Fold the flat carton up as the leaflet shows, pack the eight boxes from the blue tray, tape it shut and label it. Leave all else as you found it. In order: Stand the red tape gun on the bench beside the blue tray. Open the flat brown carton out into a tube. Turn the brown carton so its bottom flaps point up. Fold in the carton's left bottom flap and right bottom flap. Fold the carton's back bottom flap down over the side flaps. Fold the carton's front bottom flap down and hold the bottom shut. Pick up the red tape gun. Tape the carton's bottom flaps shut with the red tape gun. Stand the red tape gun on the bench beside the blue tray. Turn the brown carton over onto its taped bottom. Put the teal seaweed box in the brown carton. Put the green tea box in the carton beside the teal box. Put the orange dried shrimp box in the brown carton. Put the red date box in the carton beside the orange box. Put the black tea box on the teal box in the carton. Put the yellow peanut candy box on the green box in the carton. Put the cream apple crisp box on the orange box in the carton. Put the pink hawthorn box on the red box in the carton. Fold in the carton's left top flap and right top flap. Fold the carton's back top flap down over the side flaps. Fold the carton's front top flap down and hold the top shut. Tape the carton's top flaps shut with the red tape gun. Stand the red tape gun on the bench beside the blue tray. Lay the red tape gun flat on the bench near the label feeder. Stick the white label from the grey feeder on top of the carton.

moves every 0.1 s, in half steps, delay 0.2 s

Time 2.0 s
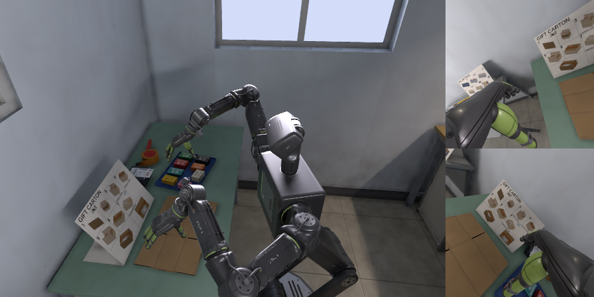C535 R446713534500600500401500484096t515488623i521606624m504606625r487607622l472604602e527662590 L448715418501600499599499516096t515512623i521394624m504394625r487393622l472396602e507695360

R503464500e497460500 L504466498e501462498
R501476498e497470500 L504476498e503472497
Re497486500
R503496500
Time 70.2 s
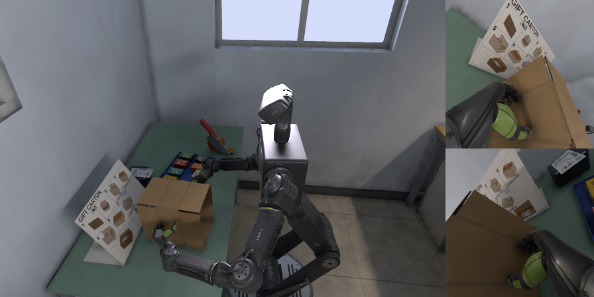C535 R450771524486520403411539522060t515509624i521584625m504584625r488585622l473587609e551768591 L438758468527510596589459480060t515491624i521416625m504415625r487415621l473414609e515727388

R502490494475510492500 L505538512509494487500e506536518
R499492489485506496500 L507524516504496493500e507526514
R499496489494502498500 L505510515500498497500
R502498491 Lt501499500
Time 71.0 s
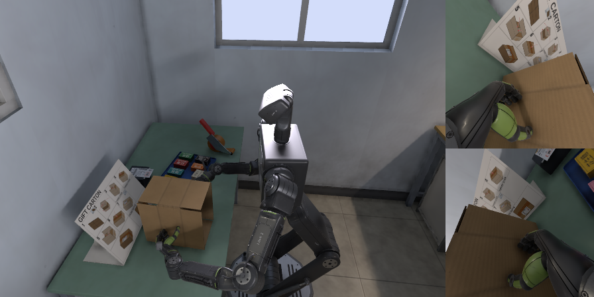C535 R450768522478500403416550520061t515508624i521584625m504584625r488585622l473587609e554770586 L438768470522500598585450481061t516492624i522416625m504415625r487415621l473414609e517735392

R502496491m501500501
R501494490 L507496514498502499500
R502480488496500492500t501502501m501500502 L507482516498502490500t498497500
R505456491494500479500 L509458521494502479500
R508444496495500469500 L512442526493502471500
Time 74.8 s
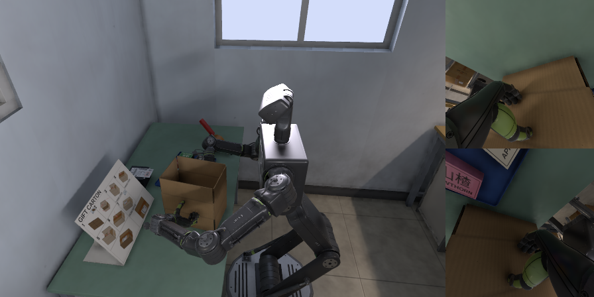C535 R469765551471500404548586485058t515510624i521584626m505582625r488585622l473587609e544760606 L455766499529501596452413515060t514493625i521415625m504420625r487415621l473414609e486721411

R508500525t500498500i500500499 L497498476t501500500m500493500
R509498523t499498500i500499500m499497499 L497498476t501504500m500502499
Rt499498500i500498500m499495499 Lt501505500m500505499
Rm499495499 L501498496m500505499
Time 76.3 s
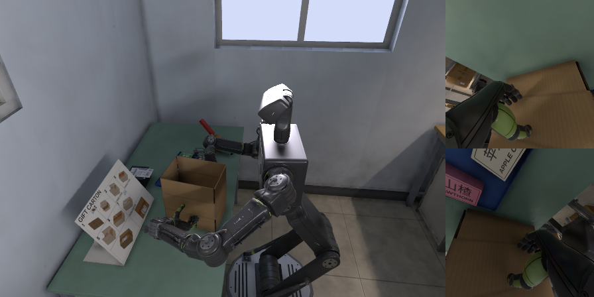C535 R470765555470500405548587485060t515509624i521584626m504585626r488585622l473587609e547759608 L454766494530500595453413515060t515490625i521415625m504415625r487415621l473414609e487721409

R484476518509472521500i500488500m500488500r500488500l500489500e453466531 L497466482498522530500t501521498i500480499m500479500r500479500l500487495
R483476517509472521500t500511500i500488500m500487500r500488500l500490499e454468526 L496466486499522528500l499486493
R481476513509474521500t500510500i500488500m500488500r500488500l500490500e454462526 L498462490499524528500
R481476513509474521500t500510500i500494500m500494500r500495500l500490500e455458525 L498460493501524530500
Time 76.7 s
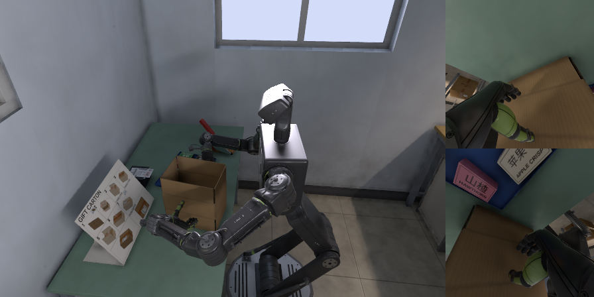C535 R468762558486503401538592497038t515520624i521573626m504573626r488573622l473576610e538752614 L454761491542507591471407520096t515509624i521397625m504397626r487397622l473402606e487716407

R481476513509474521500t500503500i500495500m500495500r500495500l500495500e455458522 L497460495501522530500
R480476512509474521500t500504500l500497500e455460516 L498462496498522530500
R477474509509474521500t500505498i500495499m500496499e456462512 L498462499498522530500
R477476509507474522500t500503500i500499500m500499500l500499500e455460509 L497460500501522530500
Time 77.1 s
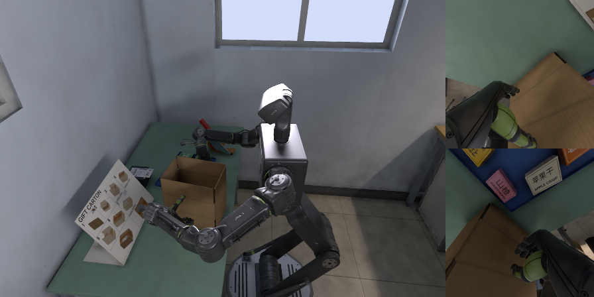C535 R464757561506509401523597510020t515529625i521564626m504564626r488565622l472566609e528743620 L453753489554517582496403523096t515512623i521394624m504393625r487394621l471395602e485710407

R478476507509472521500e458462506 L497460503501522530500
R478476507510474522500m500501500e458462503 L499460504499522528500
R476476506510474522500e460464500 L500460506499522528500
R476476506509474521500e462464499 L499460507499524528500
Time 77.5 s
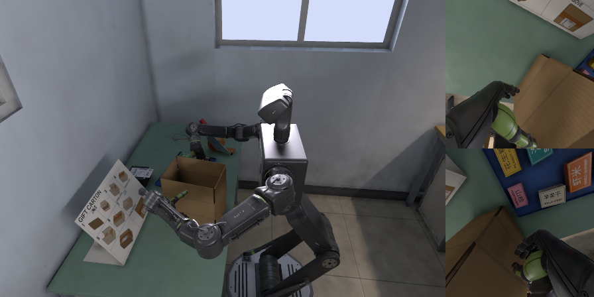C535 R459752564524517405504598519015t515532624i521562626m504562626r488563622l472565609e519734621 L453746489562530572522405521096t515512623i521394624m504393625r487394621l471395602e484705407

R476478506509474521500e463464497 L499460507498524530500
R476478506509474521500e464462496 L499462507500522531500
R476476503507474522500e465464494 L499460510501522530500
R476476501507474522500e464462493 L499460510499522528500
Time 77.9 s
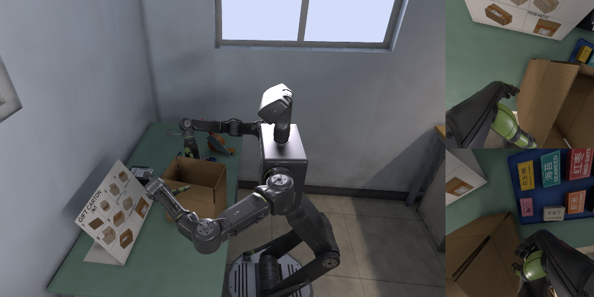C535 R454748566539529412484596525016t515531625i521562626m504562625r488563622l472565609e511726621 L452738491565545561546412515096t515512623i521394624m504393625r487394621l471395602e483700407

R476478503509474521500e468466491 L501462511499522528500
R476478503510474522500e472470490 L500462513501522530500
R477478502509474521500e472468490 L500462513501522530500
R476478503509474521500e472464490 L501462514499522528500
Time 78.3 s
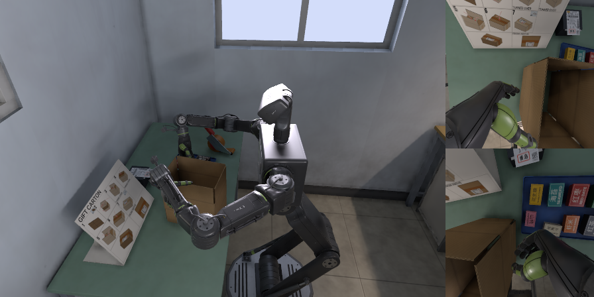C535 R449744567550541424465590525016t515531625i521562626m504562625r488563622l472565609e505719620 L452731493563559550566425505096t515512623i521394624m504393625r487394621l471395602e482695408

R476476503507472522500 L501462514499522528500
R476476501507472522500 L501464514499522528500
R476478501510474522500 L501464514501522530500
R477478502510474522500 L503464515501522530500
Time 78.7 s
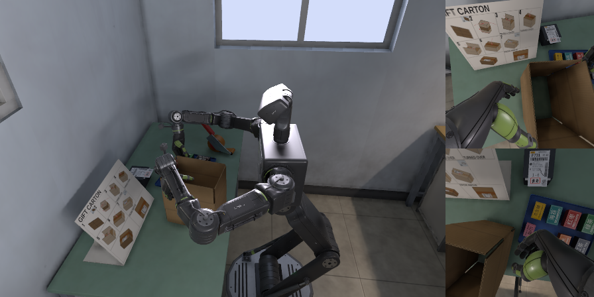C535 R443740569557554438446581521016t515531625i521562626m504562625r488563622l472565609e499713617 L451723496556572540580441493096t515512623i521394624m504393625r487394621l471395602e482691410

R479478500509474521500 L503464515498522530500
R479478500509474521500 L503466515498524530500e499480504
R477478502507474522500 L501466517501524530500e500480503
R479478503507474522500 L501466517501522530500
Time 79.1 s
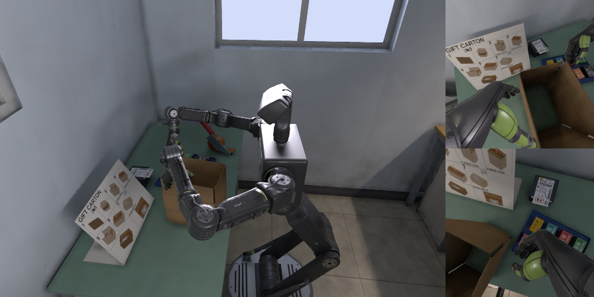C535 R438736570558567454430570514016t515531625i521562626m504562625r488563622l472565609e495709614 L450716499545584531589460478096t515512623i521394624m504393625r487394621l471395602e481687411

R479480500509474521500 L503466518499522528500
R479480500509474521500 L503468518499522528500
R480478502509474521500 L502468520501522530500
R480478502509474523500 L502470520501522530500
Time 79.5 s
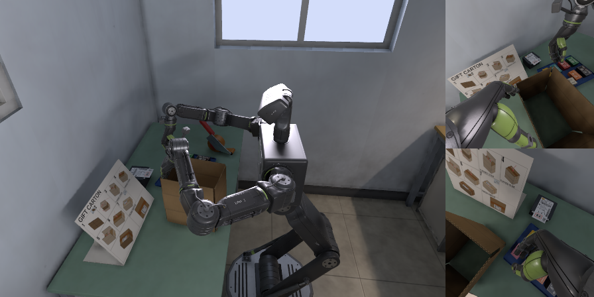C535 R432732571555578471418558503016t515531625i521562626m504562625r488563622l472565609e493705612 L450710503530592525590480462096t515512623i521394624m504393625r487394621l471395602e481683412

R480478502509472523500 L502472523501522530500
R480478502509472521500 L502474525499522528500
R482478503509474521500 L504478527499522528500
R482478503509474521500 L501486527500522531500
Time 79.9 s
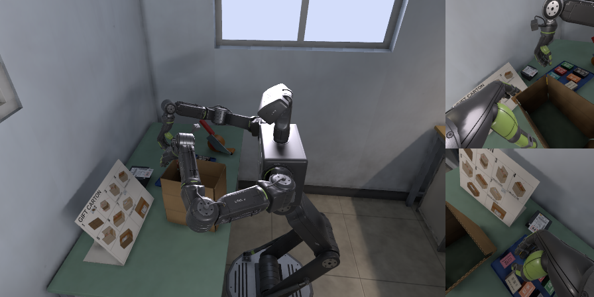C535 R427728573545588487411544489016t515531625i521562626m504562625r488563622l472565609e491703611 L449704507513597522585501447096t515512623i521394624m504393625r487394621l471395602e480682413

R480478504509474521500 L501502524500522531500
R482478503509474521500 L503518518499522528500
R483478504507474522500 L504528511499522528500
R486480504507476519500 L505530504501520527500
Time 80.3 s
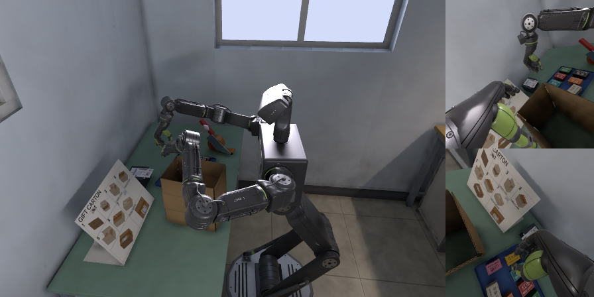C535 R422725575533595501409532473016t515531625i521562626m504562625r488563622l472565609e491701611 L448703513494598521572518433096t515512623i521394624m504393625r487394621l471395602e480684414

R493486502505484512500 L504518498501512517500
L503506497
hold
L503498500500500500500
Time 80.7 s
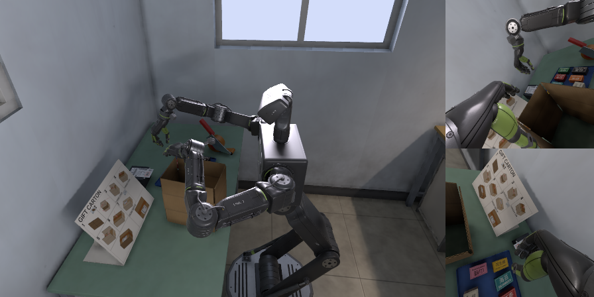C535 R418722576521597510411523461016t515531625i521562626m504562625r488563622l472565609e491700612 L448708514482596523560529425096t515512623i521394624m504393625r487394621l471395602e480689412

hold
R501498498
B498497505
B493490516
B488481530
